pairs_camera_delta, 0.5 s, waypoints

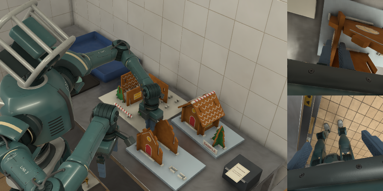R -118 220 1172, -2 79 61, -26 59 -77, 110. L 30 147 1597, -3 79 61, 69 46 -57, 17. Base. Camera 2061, 2 -79 -61

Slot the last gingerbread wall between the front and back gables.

R: position x=+0 y=+0 z=+0 | L: position x=-10 y=-113 z=-5 rotation rx=+0.0 ry=+0.5 rz=+0.3 grip=+27 | base forward=+0 left=+0 turn_left=+0.0
